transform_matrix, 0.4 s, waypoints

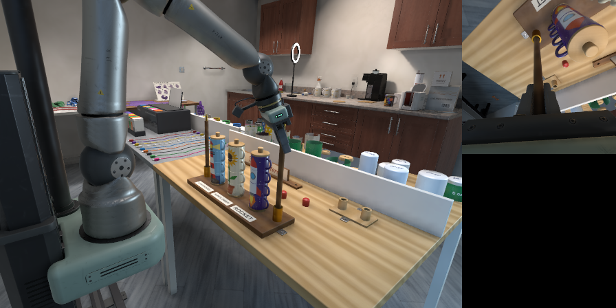R 467 -151 252, 34 -19 -92, 49 87 0, 15. Base. Camera -58 -618 455, 56 77 -31, 81 -58 1
matrix: -0.804 0.488 0.339 0.467 0.450 0.873 -0.189 -0.151 -0.388 0.001 -0.922 0.252; gripper: 0.015
base: 0.000 0.000 0.000

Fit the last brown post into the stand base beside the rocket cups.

matrix: -0.804 0.488 0.339 0.467 0.450 0.873 -0.189 -0.151 -0.388 0.001 -0.922 0.216; gripper: 0.000
